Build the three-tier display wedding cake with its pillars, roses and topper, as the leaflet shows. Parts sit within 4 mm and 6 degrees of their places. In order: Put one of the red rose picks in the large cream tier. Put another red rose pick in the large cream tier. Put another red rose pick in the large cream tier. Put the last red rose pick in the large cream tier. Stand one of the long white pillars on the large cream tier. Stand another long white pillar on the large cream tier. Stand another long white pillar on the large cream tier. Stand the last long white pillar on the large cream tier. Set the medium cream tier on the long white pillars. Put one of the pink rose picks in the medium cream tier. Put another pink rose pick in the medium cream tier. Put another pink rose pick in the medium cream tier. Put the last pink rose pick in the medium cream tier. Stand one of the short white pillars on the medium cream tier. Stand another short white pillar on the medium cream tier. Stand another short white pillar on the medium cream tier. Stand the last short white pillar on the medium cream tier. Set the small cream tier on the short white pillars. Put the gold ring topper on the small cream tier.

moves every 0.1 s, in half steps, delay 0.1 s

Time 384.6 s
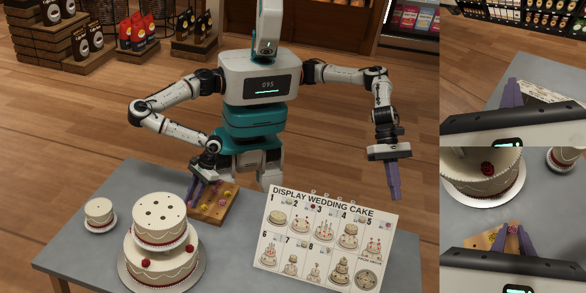C536 R479784543467591475439500579028e431700576 L644716483512571431402497479000e654671603

R500456500
R499428496
R495408491501498502500
R488404481501492502500
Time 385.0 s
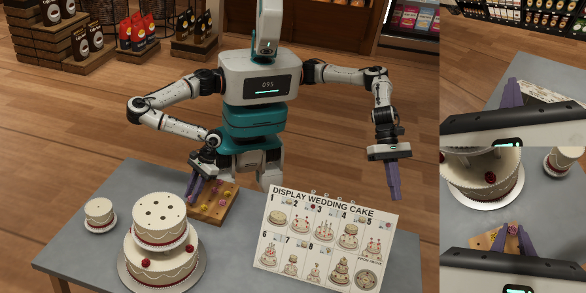C536 R479775543468591474438500579028e430698578 L644716483512571431402497479000e654671603

R483404470500488500500
R481404462500486500500e485468519 Le499500498
R480406460501486502500
R481408458501486502500
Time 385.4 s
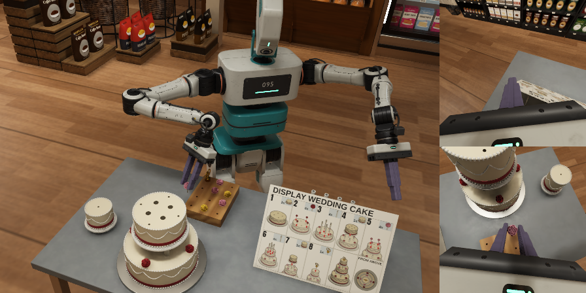C536 R476753537470591472432500573028e426691583 L644716483512571431402497479000e654671603

R479410456498486501500
R477414449498486501500
R476422438500484500500
R474434426501484502500
